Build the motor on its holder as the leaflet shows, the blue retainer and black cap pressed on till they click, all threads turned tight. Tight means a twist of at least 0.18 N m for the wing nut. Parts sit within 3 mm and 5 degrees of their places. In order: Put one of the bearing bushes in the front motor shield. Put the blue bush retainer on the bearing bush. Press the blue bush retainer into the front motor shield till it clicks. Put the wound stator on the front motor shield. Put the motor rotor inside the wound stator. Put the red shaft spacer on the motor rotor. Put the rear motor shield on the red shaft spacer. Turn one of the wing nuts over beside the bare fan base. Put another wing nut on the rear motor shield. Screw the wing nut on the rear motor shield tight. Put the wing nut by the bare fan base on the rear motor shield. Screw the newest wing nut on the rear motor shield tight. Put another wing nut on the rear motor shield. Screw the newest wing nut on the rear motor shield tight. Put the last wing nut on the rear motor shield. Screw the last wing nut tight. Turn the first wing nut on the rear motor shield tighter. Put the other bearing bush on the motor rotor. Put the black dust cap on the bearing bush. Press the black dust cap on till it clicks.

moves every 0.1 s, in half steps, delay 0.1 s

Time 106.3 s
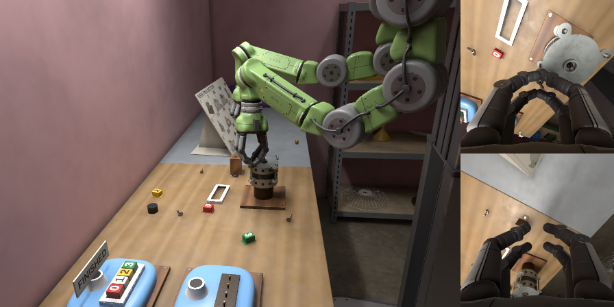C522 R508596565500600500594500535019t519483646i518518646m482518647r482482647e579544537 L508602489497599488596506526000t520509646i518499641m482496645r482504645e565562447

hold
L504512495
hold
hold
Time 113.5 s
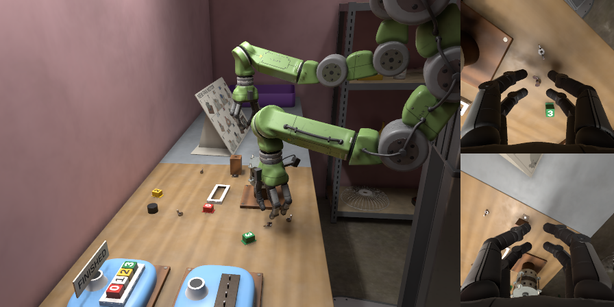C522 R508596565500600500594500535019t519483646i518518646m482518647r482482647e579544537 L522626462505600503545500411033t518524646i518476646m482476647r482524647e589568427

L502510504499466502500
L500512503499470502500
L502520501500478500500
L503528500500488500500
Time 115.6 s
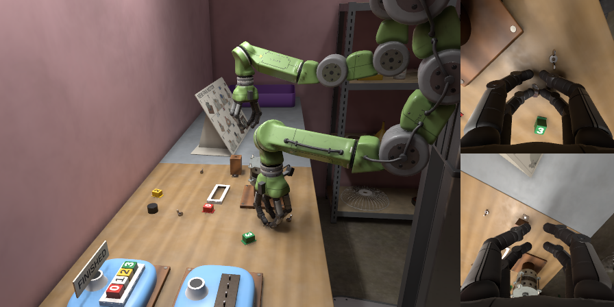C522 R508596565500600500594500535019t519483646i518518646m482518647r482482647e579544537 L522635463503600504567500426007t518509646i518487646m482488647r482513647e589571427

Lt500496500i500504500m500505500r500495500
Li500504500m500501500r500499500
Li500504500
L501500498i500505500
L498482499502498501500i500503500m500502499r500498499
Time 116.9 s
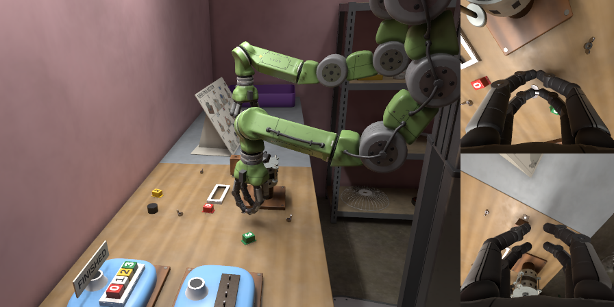C522 R508596565500600500594500535019t519483646i518518646m482518647r482482647e579544537 L506626466498599510579508440000t518505646i518492646m482491647r482510647e578570432

L432486501508482506500
L442484479509496505500
L454482455510510503500
L468482438513520503500
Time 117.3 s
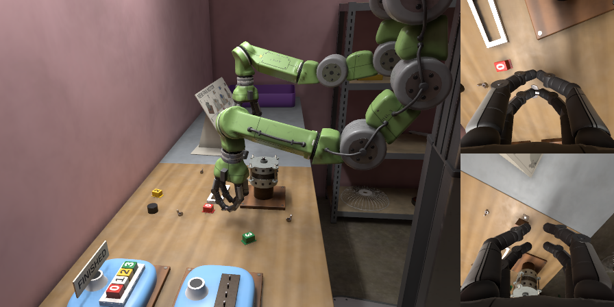C522 R508596565500600500594500535019t519483646i518518646m482518647r482482647e579544537 L490624467493599516586514452000t518505646i518492646m482491647r482510647e569569434

L479484434513524503500i500504499
L485486433513524500500t500497499
L489486434517522496500
L496490435522516489500i500504498
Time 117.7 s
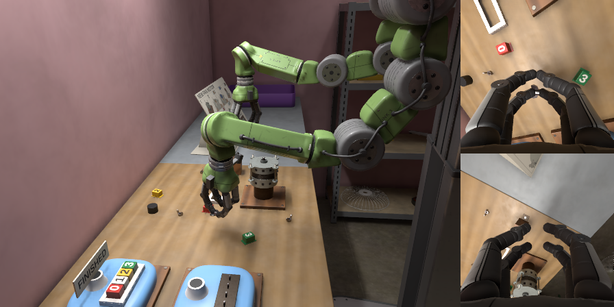C522 R508596565500600500594500535019t519483646i518518646m482518647r482482647e579544537 L485620454495596526578520440000t518505646i518492646m482491647r482510647e565568431

L504494439527510483500
L509498445531506478500
L513498449533504475500
L517500451533502475500t500498499
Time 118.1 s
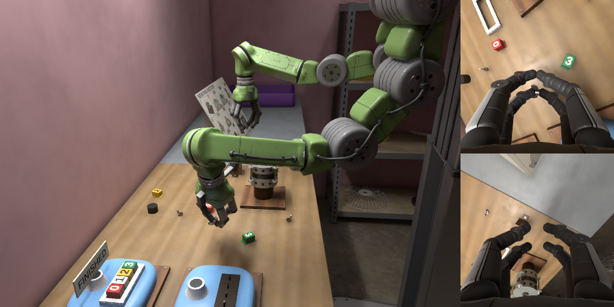C522 R508596565500600500594500535019t519483646i518518646m482518647r482482647e579544537 L485619442508589544575524438000t518504646i518492646m482491647r482510647e557565425

L517500451533500475500
L522500454532496474500
L530502460530494476500
L550504477527488476500
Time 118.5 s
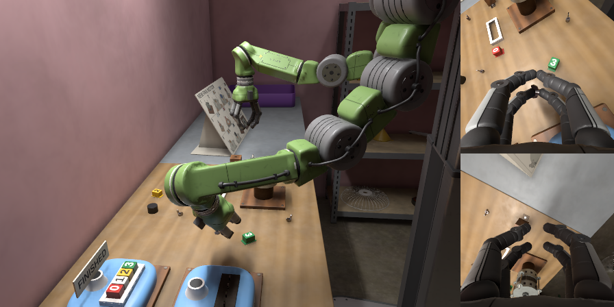C522 R508596565500600500594500535019t519483646i518518646m482518647r482482647e579544537 L488619433521575562579525443000t518505646i518492646m482491647r482510647e548561416

L572508491525480476500
L590510507523472478500
L600512517524468481500
L603512522524466483500
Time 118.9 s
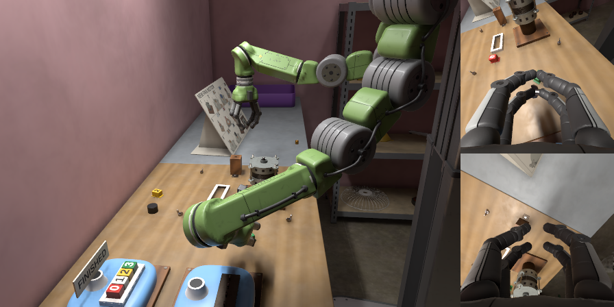C522 R507596565500600500594500535019t519483646i518518646m482518647r482482647e579544537 L502620430523555580590520461000t518505646i518492646m482491647r482510647e554562413

L603514522524466483500
L597514520524468486500
L587514520523472488500
L565518515518478491500
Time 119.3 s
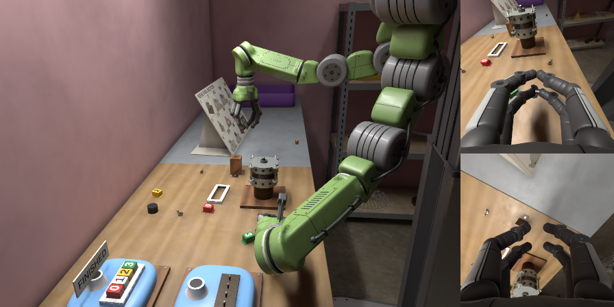C522 R508595565500600500594500535019t519483646i518518646m482518647r482482647e579544537 L520622434508541591598515485000t518505646i518492646m482491647r482510647e574566420

L544522510512486495500
L525526505507494498500
L514526501503498500500
L507524501
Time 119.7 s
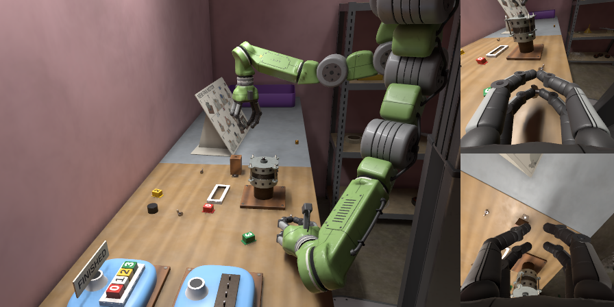C522 R508596565500600500594500535019t519483646i518518646m482518647r482482647e579544537 L532626437496529596599510501000t518505646i518492646m482491647r482510647e580566424

L504524501500500500500
L503514500
Li500503499
hold
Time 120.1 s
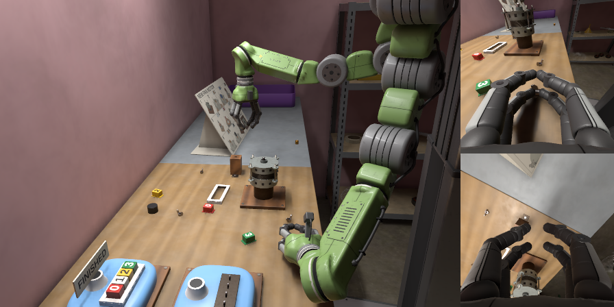C522 R508596565500600500594500535019t519483646i518518646m482518647r482482647e579544537 L533631437496528596599510501000t518505646i518492646m482491647r482510647e579568423

hold
hold
hold
L503500503
hold
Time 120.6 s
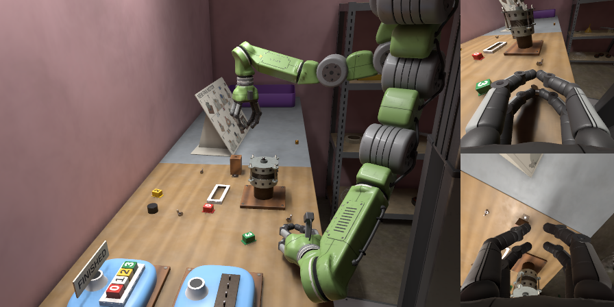C522 R508596565500600500594500535019t519483646i518518646m482518647r482482647e579544537 L533631437496529596599510501000t518505646i518492646m482491647r482510647e579568423

L503500500
hold
hold
hold
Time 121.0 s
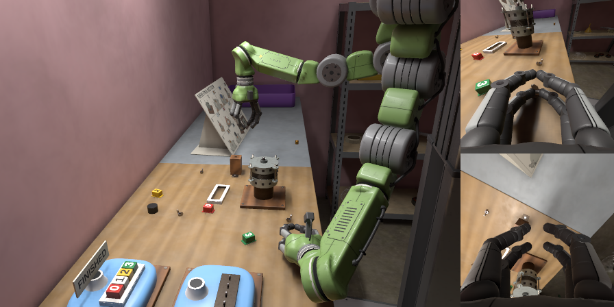C522 R508596565500600500594500535019t519483646i518518646m482518647r482482647e579544537 L533631437496529596599510501000t518505646i518492646m482491647r482510647e579568423

Lm500506498
Lt500503500i500499500m500501499r500499499
Lt500513500i500490500m500492500r500508500
Lt500519500i500484500m500486500r500513500
Lm500486500r500513500
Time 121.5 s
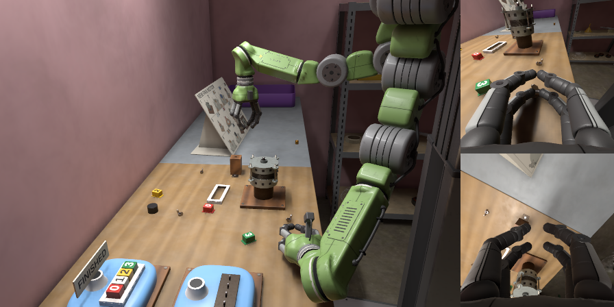C522 R508596565500600500594500535019t519483646i518518646m482518647r482482647e579544537 L533631437496529596599510501003t518509646i518490646m482489646r482511646e579568423

Lm500490500
Li500497500m500496500
hold
hold
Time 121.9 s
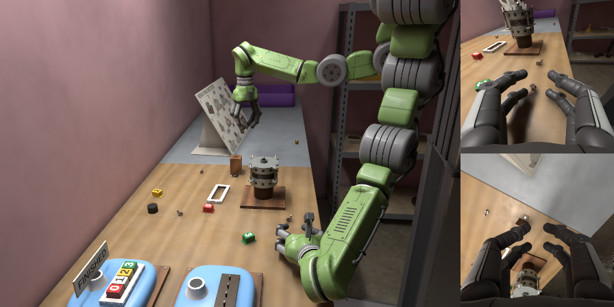C522 R508596565500600500594500535019t519483646i518518646m482518647r482482647e579544537 L533631437496529596599510501032t518524646i518476646m482476646r482524647e579568423

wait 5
L502478501498508499500
L499456502494518498500t500498500i500502500m500502500r500497500
L496454505486538501500t500495500i500504500m500505500r500495500
L494466508476558507500i500504500
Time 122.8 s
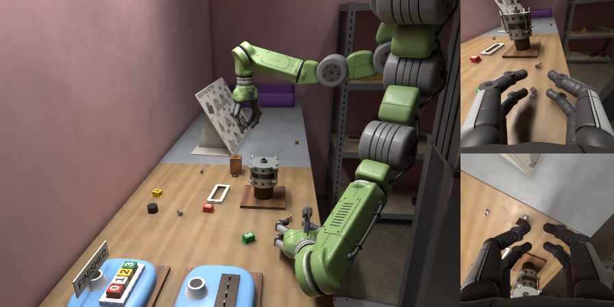C522 R508596565500600500594500535019t519483646i518518646m482518647r482482647e579544537 L533627437502531595599509495032t518524646i518476646m482476646r482524647e578565423

L492482509470574512500t500495500i500504500m500505500r500495500
L491492511469580516500t500495500i500504500m500505500r500495500
L491498511469580522500t500495500i500504500m500505500r500495500
L493500512473580524500t500495500i500504500m500505500r500495500
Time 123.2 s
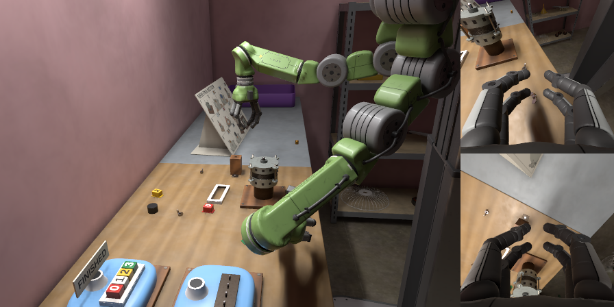C522 R508596565500600500594500535019t519483646i518518646m482518647r482482647e579544537 L533623439541550576584511447021t518517646i518481646m482482646r482518647e568555421

L497500513473578527500t500495500i500504500m500505500r500495500
L499498514476576529500t500495500i500504500m500505500r500495500
L500498513480574530500t500495500i500504500m500505500r500495500
L500500513484568529500t500495500i500504500m500505500r500495500
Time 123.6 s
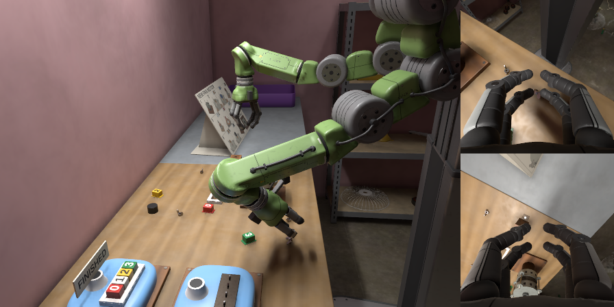C522 R507596565500600500594500535019t519483646i518518646m482518647r482482647e579544537 L532624440561569539546508412011t518512646i518485646m482487647r482513647e565550427

L500500510487552523500t500495500i500504500m500505500r500495500
L501500506489536517500i500504500m500505500r500495500
L500500503495520509500i500505500m500504500r500496500
Li500505500
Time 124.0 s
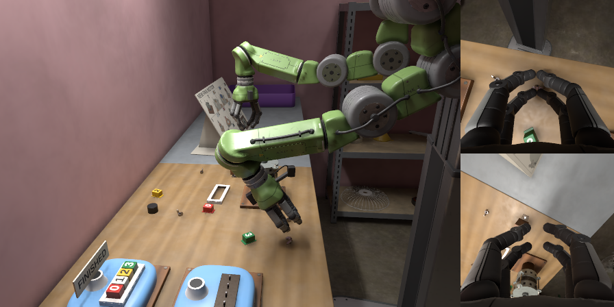C522 R508596565500600500594500535019t519483646i518518646m482518647r482482647e579544537 L531624441555583501500501400000t518505646i518490646m482493647r482507647e570549431

L501500498500500500500i500505500
Lt500496499i500505498m500507497r500493497
L504502498t500495498i500505497m500508497r500492497
L507510498
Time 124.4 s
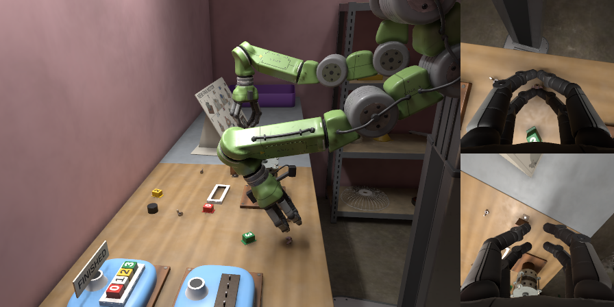C522 R508596565500600500594500535019t519483646i518518646m482518647r482482647e579544537 L531624441554584498497500400000t518506647i518492647m482493648r482507648e570550431

L511522499m500507497r500493497
L513524497
L511522499
L508514499
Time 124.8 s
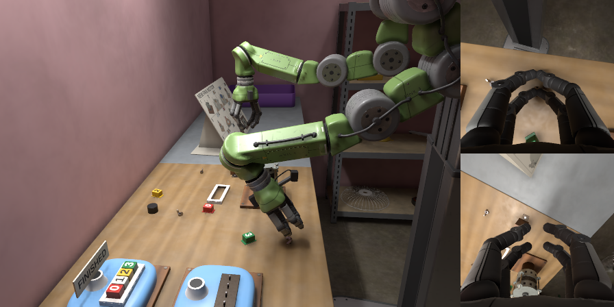C522 R508596565500600500594500535019t519483646i518518646m482518647r482482647e579544537 L533628441555584498497500400000t518504647i518492647m482494647r482506647e571552431

L506510499
L506506499m500506497
L508504499
L510502498
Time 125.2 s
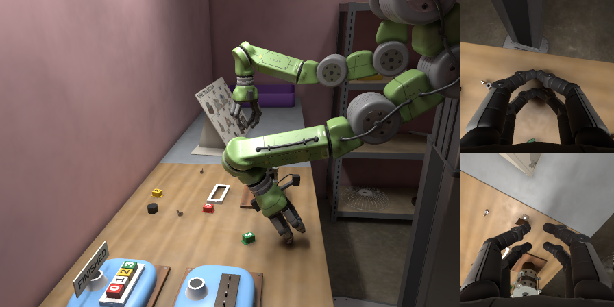C522 R508596565500600500594500535019t519483646i518518646m482518647r482482647e579544537 L534631441555584499497500400000t518504647i518492647m482494647r482506647e572553431

L508502499t500497498r500494497
L510502500
L511502499i500504498
L511502499r500493497
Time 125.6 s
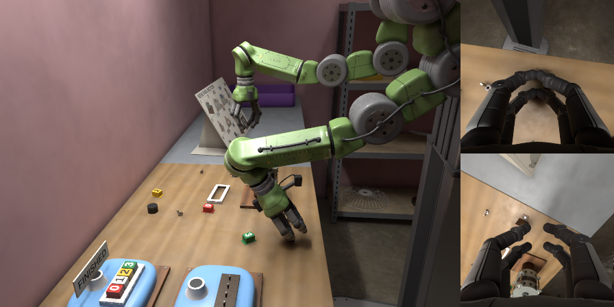C522 R508596565500600500594500535019t519483646i518518646m482518647r482482647e579544537 L535631441554584499497500400000t518505646i518492646m482493647r482506647e573553431

L510502498
L508502499
hold
Lm500507497
